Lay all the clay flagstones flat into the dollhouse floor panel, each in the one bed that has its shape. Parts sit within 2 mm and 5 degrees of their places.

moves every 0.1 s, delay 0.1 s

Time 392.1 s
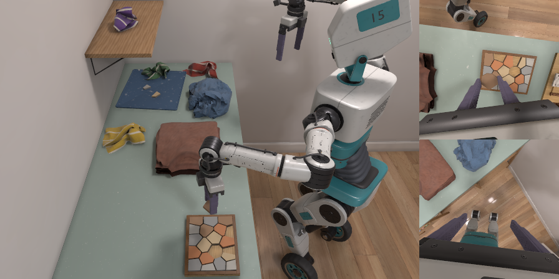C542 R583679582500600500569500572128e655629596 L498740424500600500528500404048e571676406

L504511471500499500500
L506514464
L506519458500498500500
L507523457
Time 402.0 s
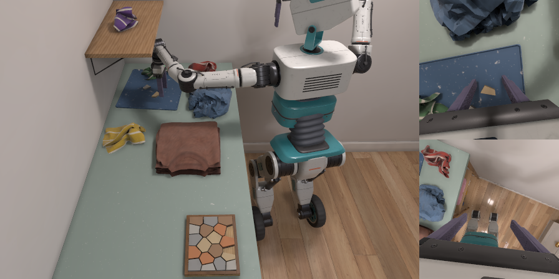C542 R598679659500600500597500523128e666629632 L433761631502600500488500401074e474704567

L478502508
L486505505
hold
hold
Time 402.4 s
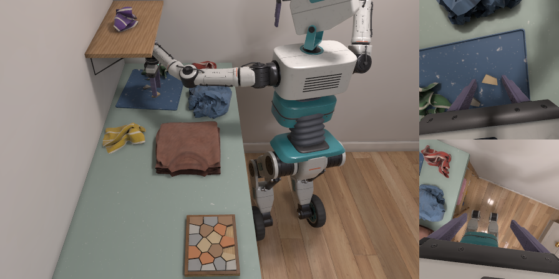C542 R598679659500600500597500523128e666629632 L425762634501600500488500401074e475705579

hold
L499500500
hold
L500500501
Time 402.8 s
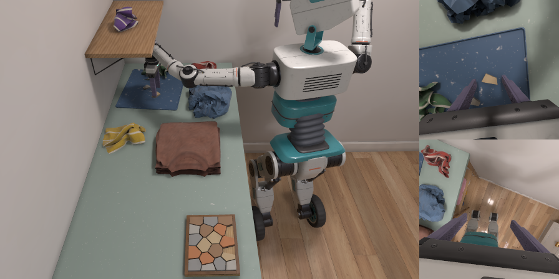C542 R598679659500600500597500523128e666629632 L425762634500600500488500401074e475705579

L500500501
L498505501
L496509501
L497511501501499500500
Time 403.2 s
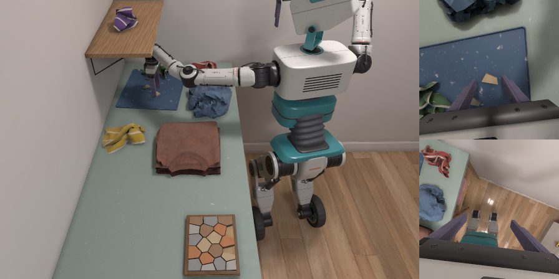C542 R598679659500600500597500523128e666629632 L424764634500600500488500401074e475706580

L499509500501499501460
L500505499500500501460
L500502500500500500460
L500501500500500500460
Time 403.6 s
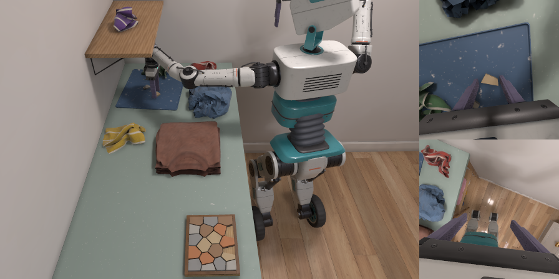C542 R598679659500600500597500523128e666629632 L424767634500600501489500401051e475707580

L500500500500500500490
L500500500500500500490
L500500500500500500490
hold
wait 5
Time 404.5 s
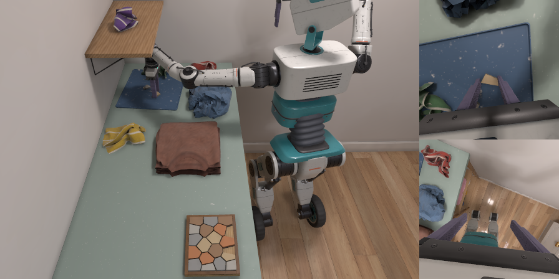C542 R598679659500600500597500523128e666629632 L424767634500600501489501401049e475707580

L502493502500498500500
L505488503500493500500
L509492504500483500500
L514499503500474499500
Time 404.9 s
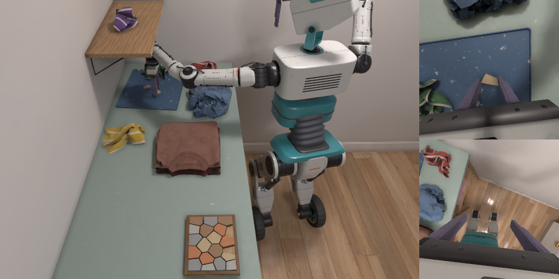C542 R598679659500600500597500523128e666629632 L425764635499600501497501400049e475706579

L517502501500468499500
L519502498499464500500e498497483
L520500494500462500500e497495480
L519497491500461499500
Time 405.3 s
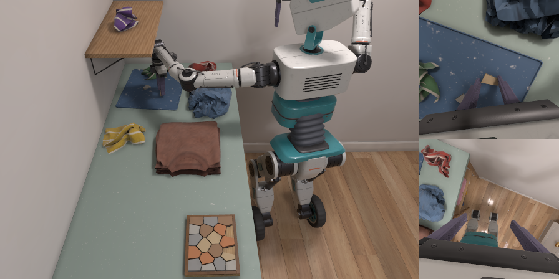C542 R598679659500600500597500523128e666629632 L433764635499600500545500411049e474706574

L519495489500461499500
L519493487500461499500
L518491484500461499500
L517490481500461499500
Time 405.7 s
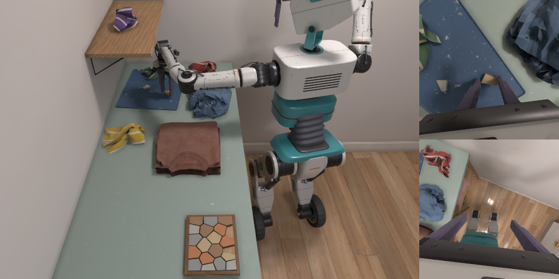C542 R598679660500600500597500523128e666629633 L441762630499600500587501451049e474703564

L517488478500461499500
L516487476500462499500
L515486473500462499500e505479470
L514485470500461499500e509477469
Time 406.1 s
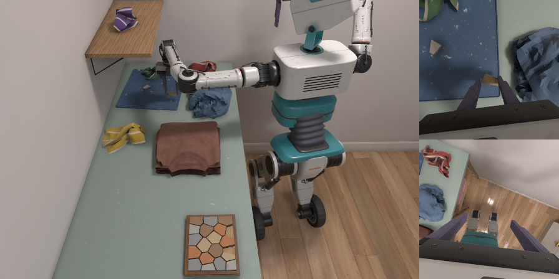C542 R598679659500600500597500523128e666629633 L448757620499600500600501507049e475695552

L512484466500461499500e512475467
L511483461499462499500
L509483456500462499500
L507483450500462499500
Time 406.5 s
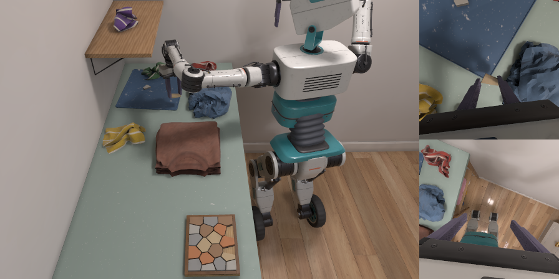C542 R598679659500600500597500523128e666629632 L454750605500600499579501561049e480684537

L504483445500465499500
L501485443500469499500
L498487444499475499500
L496489446499482499500
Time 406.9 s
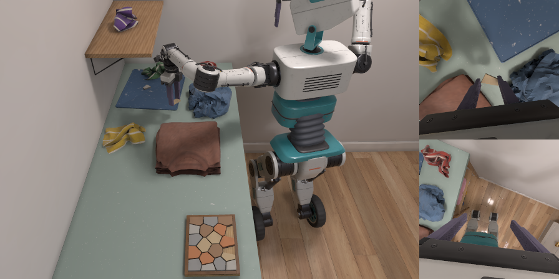C542 R598679659500600500597500523128e666629632 L455743581501600501540499592049e494672520

L495492453499489500500
L496495462499493500500
L497497473
L497498481
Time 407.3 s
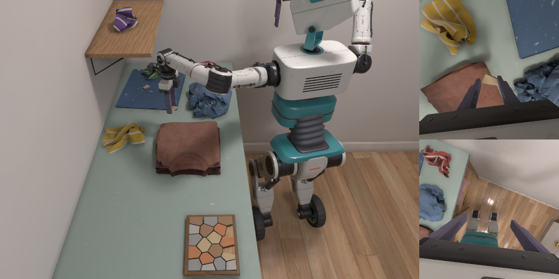C542 R598679659500600500597500523128e666629632 L453740562501600500524500597049e505669510

L498498490
hold
L500500500
hold
hold
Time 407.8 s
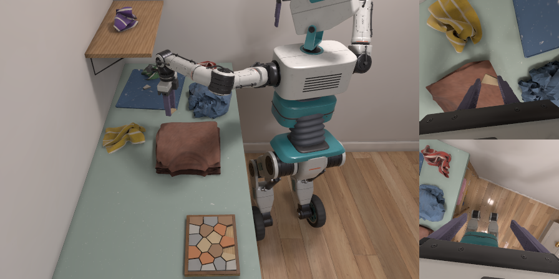C542 R598679659500600500597500523128e666629632 L453739558501600499525500597049e508668508

hold
B497500503
B490500513
B480499527
L500500497501499500500 B470499541
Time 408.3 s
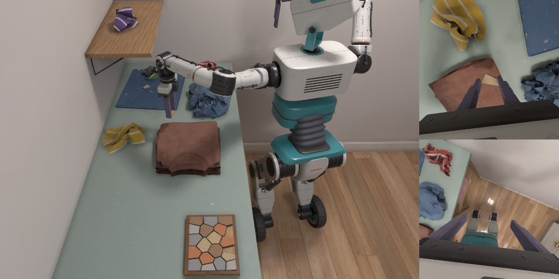C542 R596680657500600500597500526128e665629632 L454739552501600499522501598049e509668505

R500499498 B461498552
B454498561
R500500499 B450497568
R500500499 L501499499 B447497572
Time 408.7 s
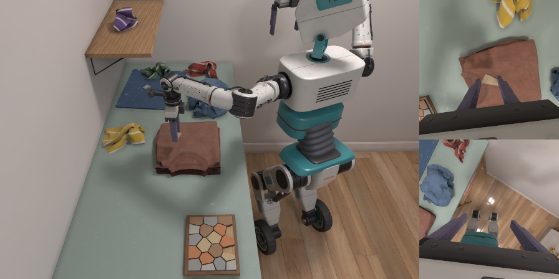C542 R587679636500600500591500542128e660629624 L464739508501600500505500600049e525668475

L501499499 B446496574
B447496572
L500500500 B451496567
R500500501 B456497560
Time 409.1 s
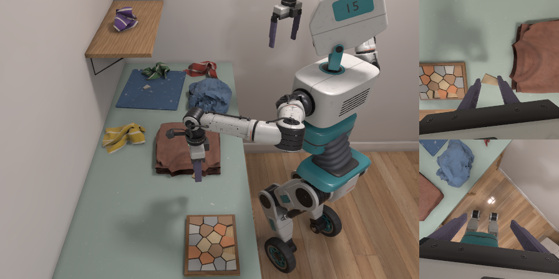C542 R581679606500600500580500561128e654629610 L489739454501600501483499598049e556668436

L499500501499500500500 B463498550
B472499539
L499500502 B482500526
R500501502 B492500512
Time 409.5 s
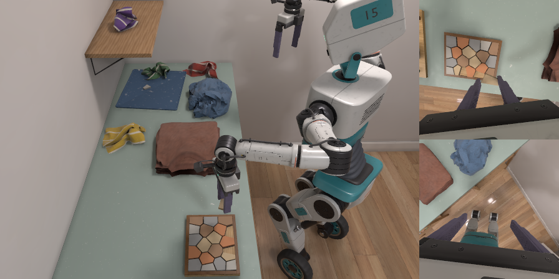C542 R581679587500600500570500571128e653629601 L511739424501600501469500595049e583668412

R500501502 L499500503
hold
hold
L500500499
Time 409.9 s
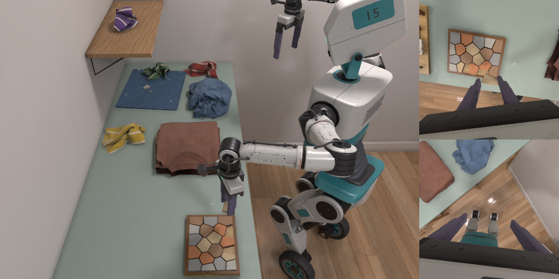C542 R580679586500600500569500572128e653629600 L513739423501600500468500595049e586668410

hold
hold
L502506496
L504514490500499500500
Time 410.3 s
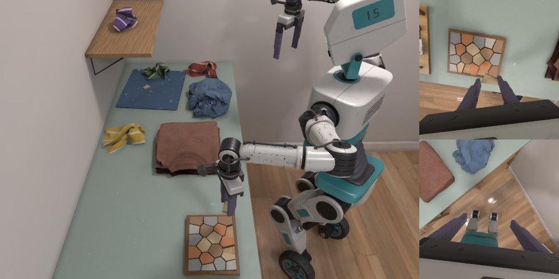C542 R581679586500600500569500572128e653629600 L513740422501600500468500595049e586668410

L506522486500498500500
L507528485500498501500
L506531488500498501500
L503530492
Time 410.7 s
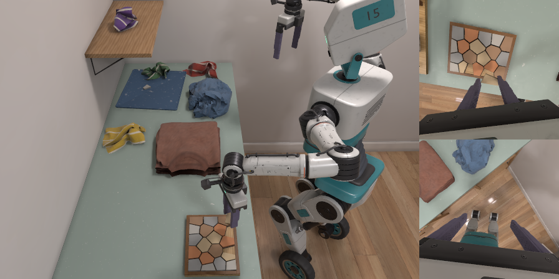C542 R581679586500600500569500572128e653629600 L515750416500600501465500594049e589671409

L501525497
L501519499
L501512500
L500507500
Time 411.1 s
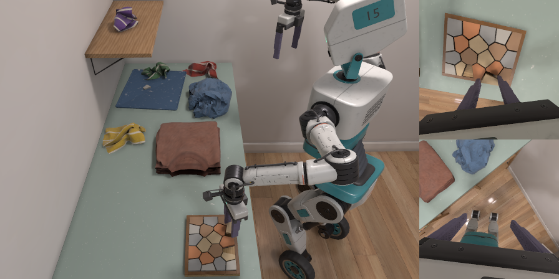C542 R581679586500600500569500572128e653629600 L516760415500600500465500594049e588673408

L499504500
hold
hold
L501500500
hold
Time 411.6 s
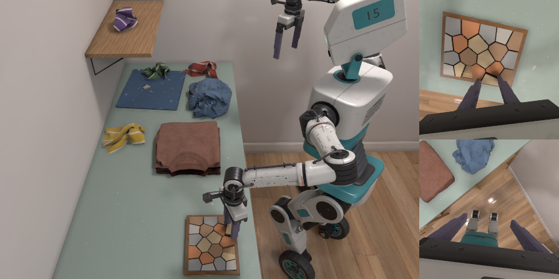C542 R581679586500600500569500572128e653629600 L516762415500600500465500594049e588674408

hold
hold
L500502500
L500503501
L500505501
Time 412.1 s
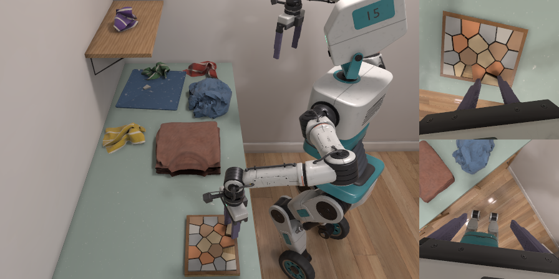C542 R581679586500600500569500572128e653629600 L516762415500600500465500594049e588674408

L500505501
L500504500
hold
hold
